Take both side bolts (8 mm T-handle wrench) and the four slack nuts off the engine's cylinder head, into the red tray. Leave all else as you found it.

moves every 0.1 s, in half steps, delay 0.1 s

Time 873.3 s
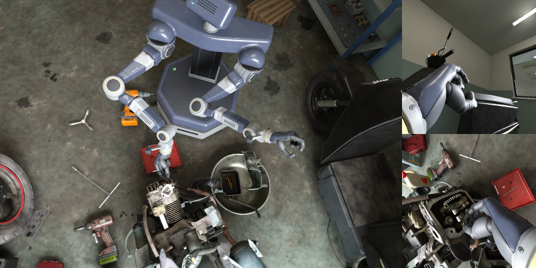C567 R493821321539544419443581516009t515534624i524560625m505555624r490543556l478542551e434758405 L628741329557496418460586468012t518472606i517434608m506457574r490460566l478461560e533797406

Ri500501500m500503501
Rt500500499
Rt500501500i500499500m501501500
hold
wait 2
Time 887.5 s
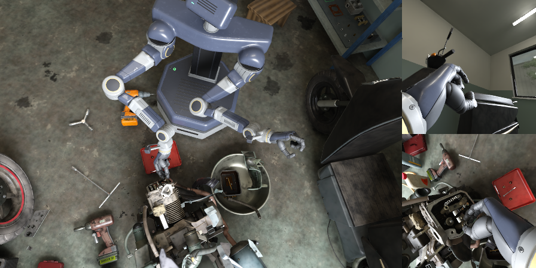C567 R493821321539543418444581516012t515532624i524558625m505560624r490543556l478542551e433759405 L628741329557496418460586468012t518472606i517434608m506457574r490460566l478461560e533797406

Rm501501500r500500504l501498505
Rm501502500r500499504l500499503
Ri500501500r500497504l501498503
Rt500499500r500498504l501498503
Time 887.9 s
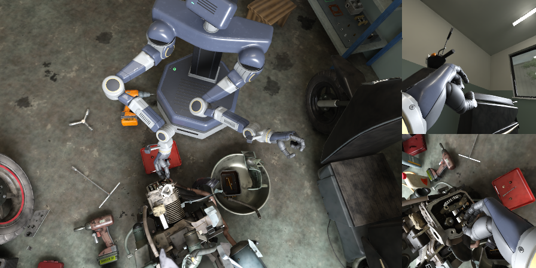C567 R493821321539543419444581516015t515532624i524562625m506562625r490542560l478541555e433759405 L628741329557496418460586468012t518472606i517434608m506457574r490460566l478461560e533797406

Rr500499505l501499504
R500498500500500498500r500501503
R500500500508508483500r500500502
R500500500518520464500l500500501
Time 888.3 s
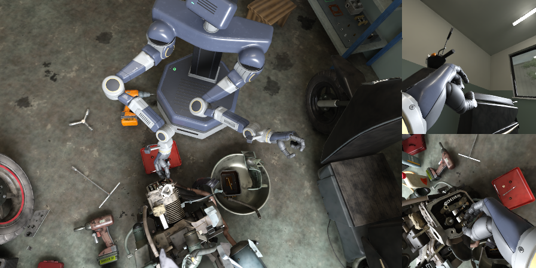C567 R493821321539543419446582518016t515531624i524562625m506562625r490541565l479539559e433759405 L628741329557496418460586468012t518472606i517434608m506457574r490460566l478461560e533797406

R500498500529532441500
R498498500537540422500
R498498500542546412500e490572533
R500500500542546410500
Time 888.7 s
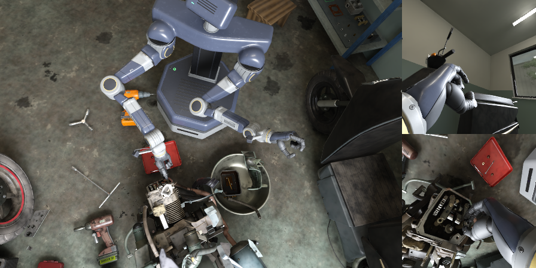C567 R492821321539543419498589546016t515531624i524562625m506562625r490540566l478539560e430766409 L628741329557496418460586468012t518472606i517434608m506457574r490460566l478461560e533797406

R500500502542546410500
R500498502542546412500
R500500502542546412500
R500500500542546412500
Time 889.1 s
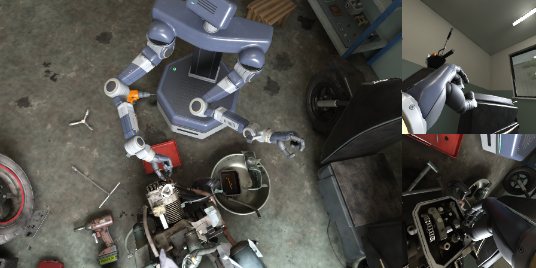C567 R492821321539543419567548557016t515531624i524562625m506562625r490540566l478539560e431782417 L628741329557496418460586468012t518472606i517434608m506457574r490460566l478461560e533797406

R500500502542546412500
R500500502540548412500
R502500502540548412500
R502500502540546412500
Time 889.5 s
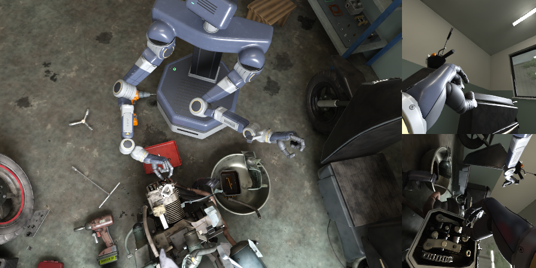C567 R492821321539543419592476531016t515531624i524562625m506562625r490540566l478539560e436798426 L628741329557496418460586468012t518472606i517434608m506457574r490460566l478461560e533797406

R502500502540546412500
R502500500542546412500
R502500500542546412500
R502498502542548412500
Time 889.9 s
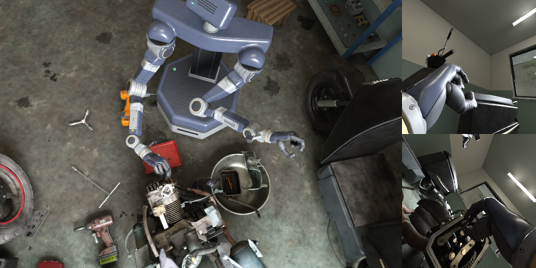C567 R492821321539543419557419485016t515531624i524562625m506562625r490540566l478539560e448813439 L628741329557496418460586468012t518472606i517434608m506457574r490460566l478461560e533797406

R502498502540548412500
R502496500540548414500
R504498502534540425500
R504498502526530443500t500501500i500498500m500499500
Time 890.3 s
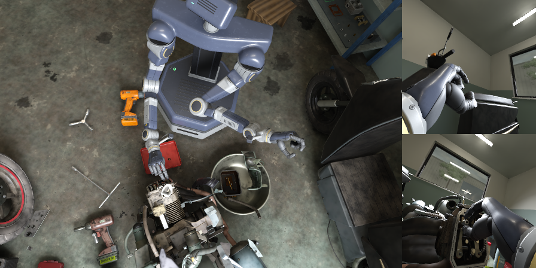C567 R492821321539543418487415449016t515531624i524562625m506562625r490540566l478539560e465823451 L628741329557496418460586468012t518472606i517434608m506457574r490460566l478461560e533797406

R502500502516518468500t500504500i500496500m500496500
Ri500496500
Rt500504500i500495500m500496500
Rt500503501i499501500m500496501
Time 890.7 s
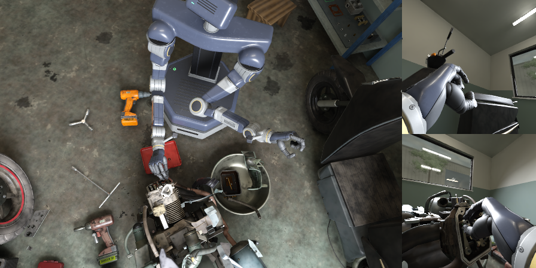C567 R493822322539543418464425444010t515534624i524559626m506559625r490540566l478539560e475825454 L628741329557496418460586468012t518472606i517434608m506457574r490460566l478461560e533797406

R500498500500500500500t500499501m500496501
Rt500498500m500495500
R502498500m500494500
Rt501508498i500497499m500498498
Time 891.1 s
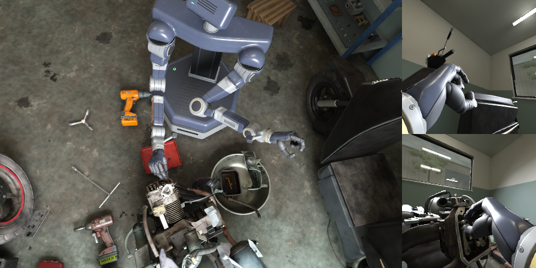C567 R492821321539543418464425444009t515533625i523560625m506554626r490540566l478539560e475825454 L628741329557496418460586468012t518472606i517434608m506457574r490460566l478461560e533797406

Rt501513496i500494498m500497497r500500498l501501498
Rt502518495i499493498m499496497r500500497
Rt502518494i499492498m499494497r500500497l501500497
Rr500500497l501500498
Rt503516494i498492497r500500497l500500498
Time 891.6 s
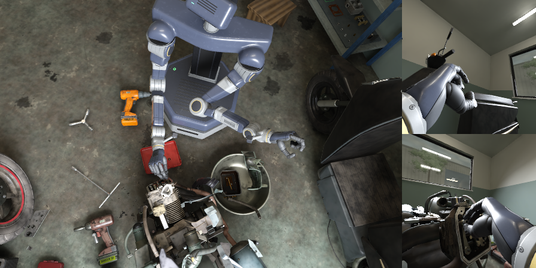C567 R493822322539543418464426444003t514538624i524559625m505552624r490540563l479540557e475825454 L628741329557496418460586468012t518472606i517434608m506457574r490460566l478461560e533797406

Ri498492497r500500497l500500498
R502496500500498502500
R500494500490490519500r500501497l500501498
R500494498480480540500
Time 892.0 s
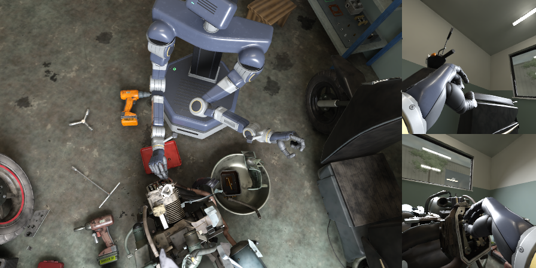C567 R493822322539543419465425444003t514538624i524558625m505552624r490540560l479540555e474825454 L628741329557496418460586468012t518472606i517434608m506457574r490460566l478461560e533797406

R500496500474474551500t504514495m501497498r500501498l500501498
R502496500471466561500t505512496i499494498r500501498l500501498
R502498500466460575500i499493498
R502498500463456580500m500502501r500501499l500501499
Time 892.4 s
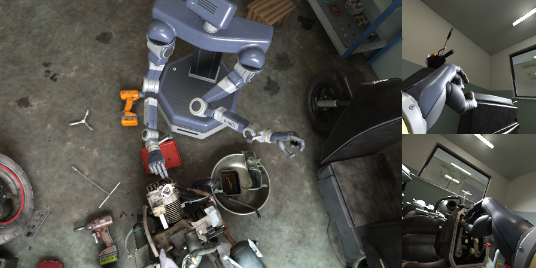C567 R492821321538542418505410456000t514538624i524558625m506548622r490541557l478541552e463822450 L628741329557496418460586468012t518472606i517434608m506457574r490460566l478461560e533797406

R504498500461454582500i498492497m500501501r499502499
R504500500461456584500
R504500500461456584500t503513495i498491496
R504500500463456582500t503515495i498489496m500499500
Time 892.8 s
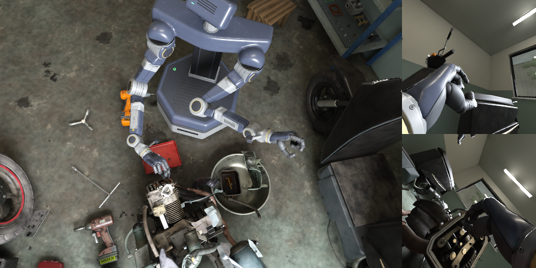C567 R492821321539542418566425493000t515539624i523559625m506548622r490543556l478542551e447813439 L628741329557496418460586468012t518472606i517434608m506457574r490460566l478461560e533797406

R504502500463456582500
R504502502463456584500
R504504502463456584500i498488496
R502504500461456582500
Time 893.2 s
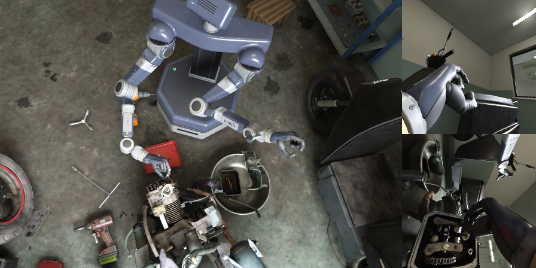C567 R492820321539542418592481534000t515539624i523560625m506548622r490543556l478542551e436799427 L628741329557496418460586468012t518472606i517434608m506457574r490460566l478461560e533797406

R502504500461456582500
R500504500461456584500
R500504500461456584500
R498504500461458584500t504516494e494438467
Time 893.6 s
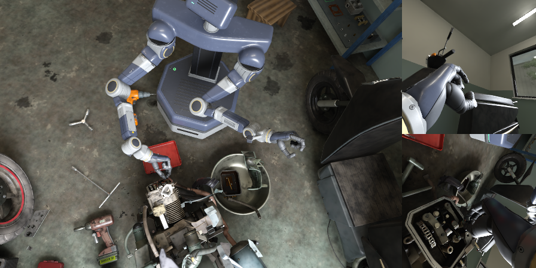C567 R493820321540542419567547557000t514539624i523559625m506547622r490543556l478542551e431784418 L628741329557496418460586468012t518472606i517434608m506457574r490460566l478461560e533797406

R498504500461458584500
R496504500461458582500
R496504498461458582500
R496502498461458582500
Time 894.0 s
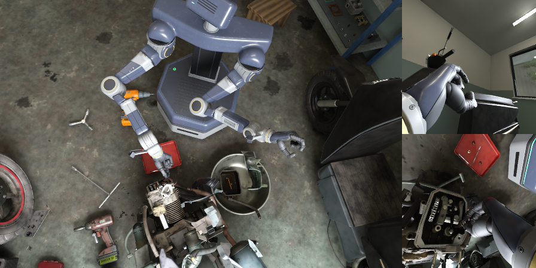C567 R493820322540543419504587549000t514538624i523558625m506547621r490543556l478542551e430770411 L628741329557496418460586468012t518472606i517434608m506457574r490460566l478461560e533797406

R496502498461458582500t504515495i499491497m500502502
R496500496472470557500t502507498i500496499m500501501
R496498496487488525500t500499500i500501500m500501500
Rt500498500i499502500m500502500
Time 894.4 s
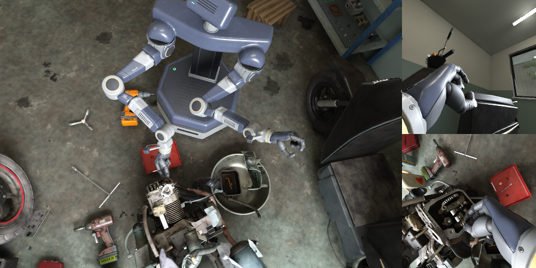C567 R493821322539543419446582518000t514538624i524558625m505546621r490543556l478542551e433759405 L628741329557496418460586468012t518472606i517434608m506457574r490460566l478461560e533797406

Rt500498500i499503500m500504501
Rt500497500i500504500m500506502
Rt501496500m501514504r500499502l500499501
Ri501500500m501519505r500498506l501498505
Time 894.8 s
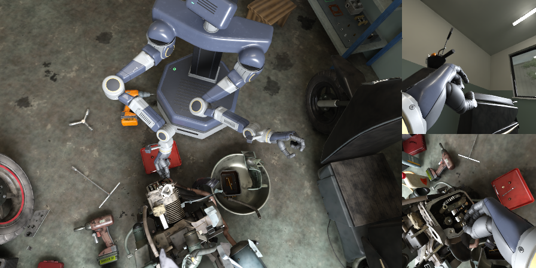C567 R493821322539544419444581517005t514534625i523561625m505546619r490543556l478542551e433758405 L628741329557496418460586468012t518472606i517434608m506457574r490460566l478461560e533797406

Ri501499500m502522507r500499504l500499503
Rm502522508r501497504l501499505
Rm501509503r501498504l501499504
Rm500497500
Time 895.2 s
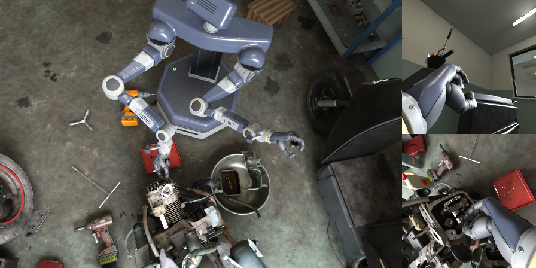C567 R492821321538544419444581517019t515531625i524562625m507568626r490541561l478540555e433758405 L628741329557496418460586468012t518472606i517434608m506457574r490460566l478461560e533797406

Rm499493499r500500502
Ri500501500m499494499r499500502l500500501
hold
Rr500501501
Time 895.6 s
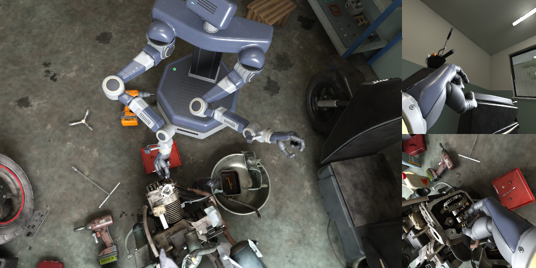C567 R493821321539543419444581517017t515531625i524562625m506564626r490539565l479539559e433758405 L628741329557496418460586468012t518472606i517434608m506457574r490460566l478461560e533797406

R500500502506508485500r500501501
R500500502516518466500
R498500500528530443500
R498498500537540424500
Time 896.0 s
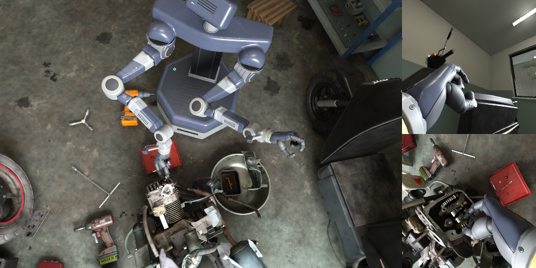C567 R493821322539543419456586525017t515531625i524563625m506563625r490540566l478539559e432760406 L628741329557496418460586468012t518472606i517434608m506457574r490460566l478461560e533797406

R498498500542546412500
R500498500542546410500
R500498500542546410500
R500500502542546410500
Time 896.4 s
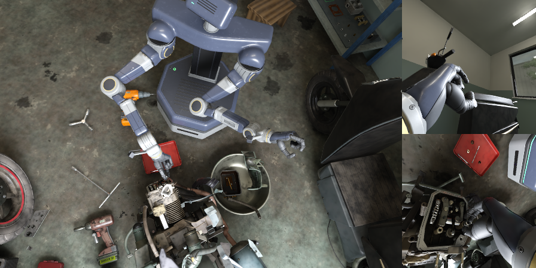C567 R492821321539543419525580555017t515531625i524563625m506563625r490540566l478539559e429773413 L628741329557496418460586468012t518472606i517434608m506457574r490460566l478461560e533797406

R500500502542546412500
R500500500540546412500
R500500500540548412500
R502500502542546412500
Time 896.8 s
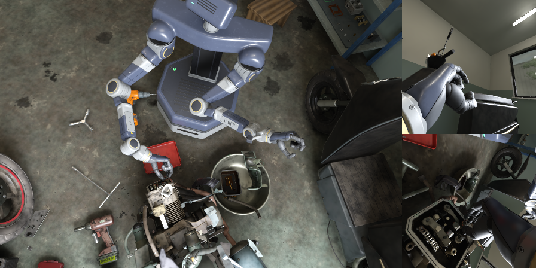C567 R492821321539543419582524552017t515531625i524563625m506563625r490540566l478539559e432789421 L628741329557496418460586468012t518472606i517434608m506457574r490460566l478461560e533797406

R502500502542546412500
R500500502542548412500
R502500502540546412500
R502500502540546412500
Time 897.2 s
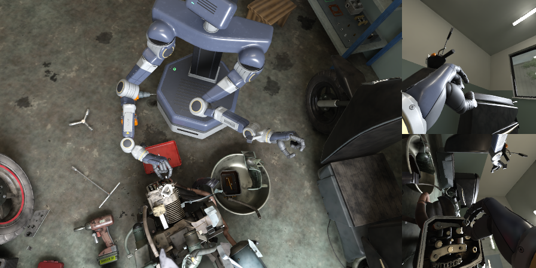C567 R492821321539544419586452515017t515531625i524563625m506563625r490540566l478539559e440805432 L628741329557496418460586468012t518472606i517434608m506457574r490460566l478461560e533797406

R502500502542548412500
R502498502542548412500
R502498500540548412500
R504496500540546414500
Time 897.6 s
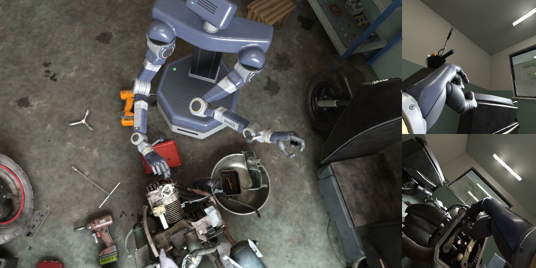C567 R492821322539543419534411469017t515531625i524563625m506563625r490540566l478539559e455818446 L628741329557496418460586468012t518472606i517434608m506457574r490460566l478461560e533797406

R504498502534540425500
R502498502527532441500t500503500i500499500m500498500
R502500502518520466500t500506500i500495500m500495500
R502500502507508489500m500495500
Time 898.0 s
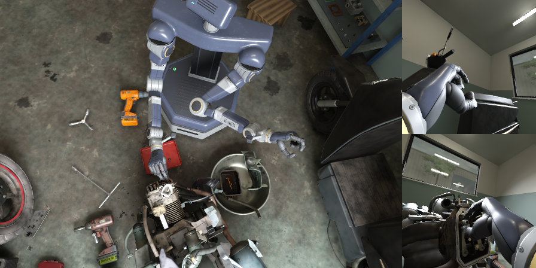C567 R492821321539542418470422445016t515531625i524563625m506562625r490540566l478539559e472824454 L628741329557496418460586468012t518472606i517434608m506457574r490460566l478461560e533797406

Rt500506500i500495500m500495500
Rt500501500i499500500m500495500
Rm500495500
Rm500494499
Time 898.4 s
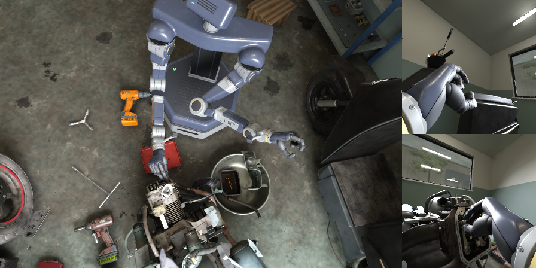C567 R492821322539543418464425444008t515535625i524560626m506556626r490540566l478539559e475824455 L628741329557496418460586468012t518472606i517434608m506457574r490460566l478461560e533797406

Rt501509497i500495498m500498498r500500499
Rt501516495i499491498m500497497r500500497l500500498
Rt502521493i498490497m500495497l501500497
Rt503519494i498490497r500500497
Rt505517494m499495497r500500497l501501498
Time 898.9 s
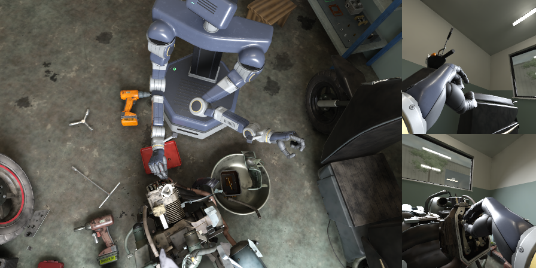C567 R492822322538543418464425444002t513539624i524558626m506553624r490540564l479539557e475824455 L628741329557496418460586468012t518472606i517434608m506457574r490460566l478461560e533797406

Rm499494497r500500497l501500498
Ri498490496r500500497l500500498
hold
Rt506516494i498489496m500496498r500501497l500500498
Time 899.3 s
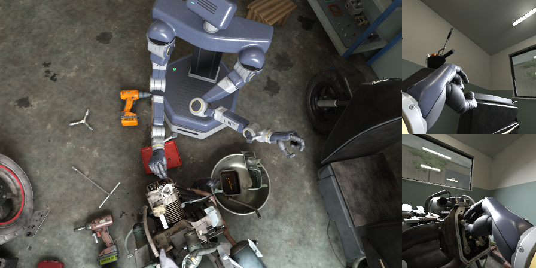C567 R492822322538543418464425444000t512540624i524558626m506552624r490540560l479540555e475824455 L628741329557496418460586468012t518472606i517434608m506457574r490460566l478461560e533797406

R502494498492492515500
R502494498482480536500r500501498l500501498
R502496500474472550500
R502496500471466561500
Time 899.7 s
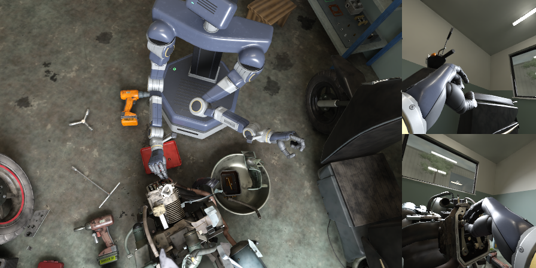C567 R492822322538543418478418447000t512539624i524557625m506551624r490541558l479540552e470824453 L628741329557496418460586468012t518472606i517434608m506457574r490460566l478461560e533797406

R502496500466460575500t507517493m500498498r499501499l500501499
R504498500461456582500t507515495i497491497m500499499
R504498500461454584500t507516494i497490496m500497498r500501499
R504500500461454584500r500501499
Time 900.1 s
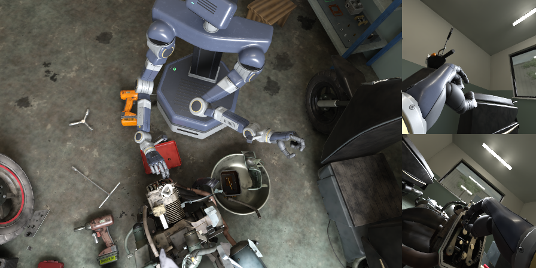C567 R492821321538542418536411471000t513539624i524558626m506550623r490542556l478542551e455818445 L628741329557496418460586468012t518472606i517434608m506457574r490460566l478461560e533797406

R504500500461456584500i498488496
R504500502463456584500t505516494
R504502502463456584500
R502502500463456582500
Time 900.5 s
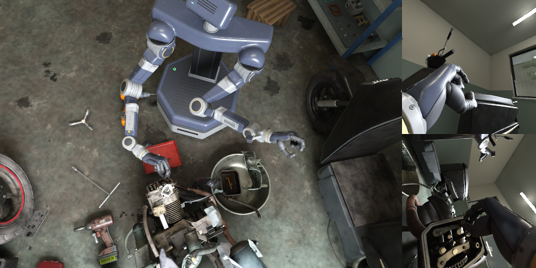C567 R492821321539542418585448513000t514539624i524559626m506549622r490543556l478542551e441806433 L628741329557496418460586468012t518472606i517434608m506457574r490460566l478461560e533797406

R502502500463456582500
R502504500463456584500
R502504502461456584500e478436459
R500504500461456584500
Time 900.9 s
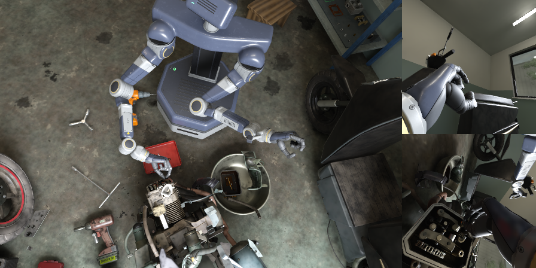C567 R492820321539542419586513549000t514539624i524559626m506549622r490543556l478542551e433791422 L628741329557496418460586468012t518472606i517434608m506457574r490460566l478461560e533797406

R500504500461456584500
R498504500461458584500
R498504500461458584500
R496504500461458584500
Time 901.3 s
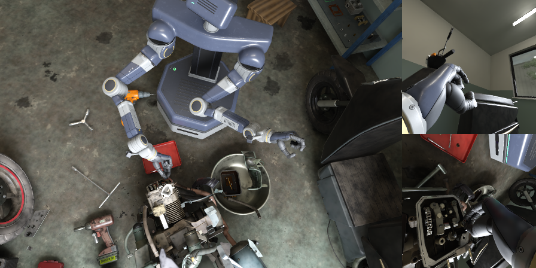C567 R493820322540543419540571557000t514539624i524558626m506549622r490543556l478542551e429776415 L628741329557496418460586468012t518472606i517434608m506457574r490460566l478461560e533797406

R496504500461458584500
R496502498461458584500
R496502498461458582500m500501501e521454470
R496500498469470561500t503508497i499495498
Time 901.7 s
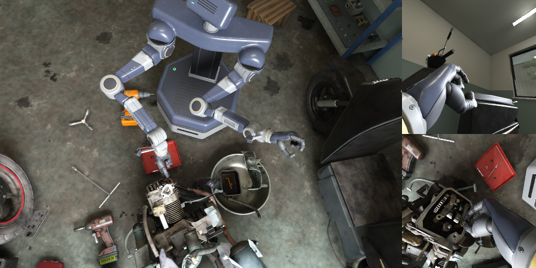C567 R493821322539543419471590534000t514538624i523558626m506548622r490543556l478542551e431761408 L628741329557496418460586468012t518472606i517434608m506457574r490460566l478461560e533797406

R496498496485486529500t500499500i500501500m500500499
Rt500498500i500502500m500502500
Rt500498500i500503500m500504500
Rt500497500i500503500m500505501
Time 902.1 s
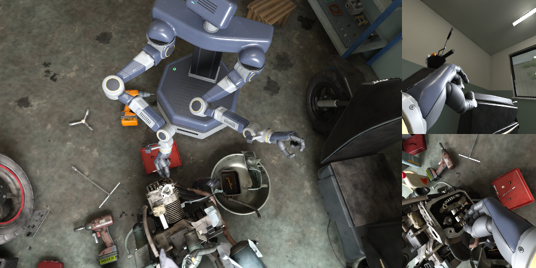C567 R493821322539543419444581516003t513536624i524560626m505548621r490543556l478542551e433758405 L628741329557496418460586468012t518472606i517434608m506457574r490460566l478461560e533796406

Rt501495500i500504500m501511503r500499502l500499502
Rt501496500i500504500m501514505r500499503l501498503
R494498499t501498500i500501500m501516505r500498507l501498505
Ri500498500m501514505l500499503
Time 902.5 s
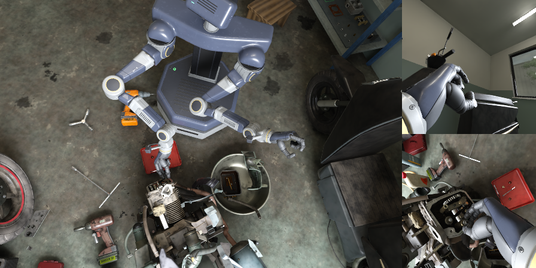C567 R493821322539543419444581516014t514531624i524565626m506557622r490541558l478540553e433758405 L628741329557496418460586468012t518472606i517434608m506457574r490460566l478461560e533796406

Rr500500504l500500502
Rm500498500r500501503l500500502
Rm500495499r500500502
Rr500500502l501500502
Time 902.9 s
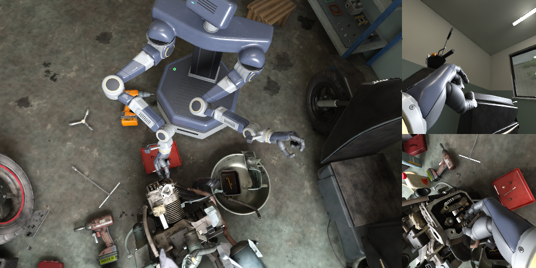C567 R493821322539543419444581516018t515531624i524562626m507566626r490541564l478539557e433758405 L628741329557496418460586468012t518472606i517434608m506457574r490460566l478461560e533796406

hold
Rr500500501l501500502
R500500500506508487500
R500502500516518468500
R498500498526530445500
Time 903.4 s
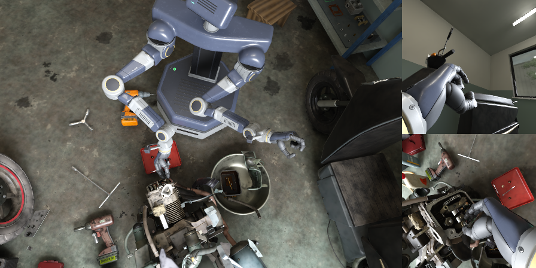C567 R493821322539543419448583519017t515531624i524562626m507563626r490541566l479539560e433759405 L628741329557496418460586468012t518472606i517434608m506457574r490460566l478461560e533796406

R498498498537540424500
R498500500540544414500
R498500502542546410500
R500498502542546410500
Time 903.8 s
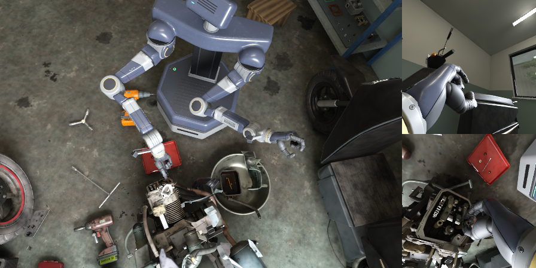C567 R492821321539543419503588548017t515531624i524562626m507563626r490541566l479539560e429768411 L628741329557496418460586468012t518472606i517434608m506457574r490460566l478461560e533796406

R500498500542546410500
R500500500542546412500
R502500502542546412500
R500500502540546412500m500499500
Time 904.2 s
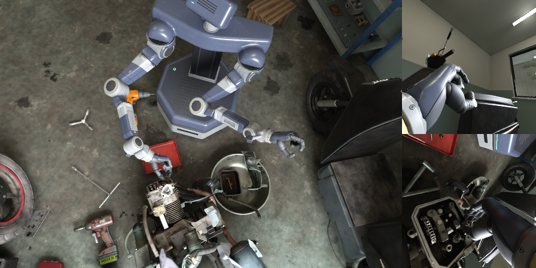C567 R492821321539544419570543557017t515531624i524562626m507563626r490541566l479539560e431784418 L628741329557496418460586468012t518472606i517434608m506457574r490460566l478461560e533796406

R500500502540546412500
R502500502542548412500
R502500500542548412500
R502500500540546412500
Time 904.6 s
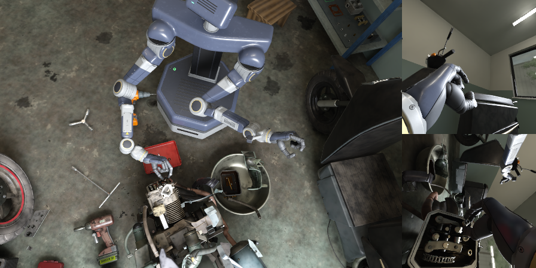C567 R492821321539543419591470528016t515531624i524562626m507563626r490541566l479539560e438800429 L628741329557496418460586468012t518472606i517434608m506457574r490460566l478461560e533796406

R500500502540546412500
R502500502542548412500
R502498502542548412500
R502498502540548412500i500499499
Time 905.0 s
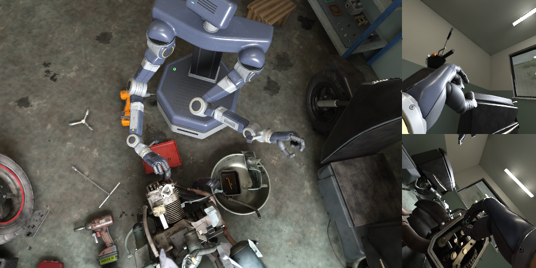C567 R492822321539543419553417481016t515531624i524563626m507562626r490541566l479539560e451815442 L628741329557496418460586468012t518472606i517434608m506457574r490460566l478461560e533796406

R502498500540548412500
R502498500537542424500
R502498502529532441500t500501500m500498500
R504500504518520464500t500505500i500496501m500494500
